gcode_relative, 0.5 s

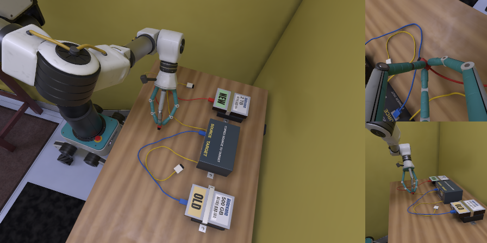R 499 -38 62, 9 -55 -83, -16 82 -56, 9, tips 0 -8 197, 12 3 198, -12 3 198. Camera 661 -392 781, -10 47 -87, 93 35 8

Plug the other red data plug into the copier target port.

G91 G1 X32.6 Y-13.1 Z30.3 A2.0 B1.6 C20.8 S14.0
M100 (thumb) 0.0 -5.6 1.8
M100 (index) 7.0 3.8 3.2
M100 (middle) -7.3 5.2 3.2
